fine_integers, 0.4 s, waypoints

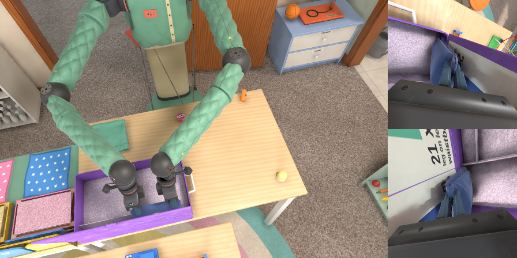R 1056 -235 1003, 39 1 -92, -92 -4 -39, 7. L 1057 -96 1004, 39 1 -92, 92 4 39, 8. Base. Camera 1376 -22 2048, -52 6 -85, 19 98 -5
105618,-23524,100349,-20391,19626,-3981,736,105722,-9630,100405,19613,20471,4057,800,0,0,0

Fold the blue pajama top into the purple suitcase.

103082,-23567,98153,-20353,19640,-4011,563,103211,-9605,98205,19650,20425,4097,400,10,-2,-3
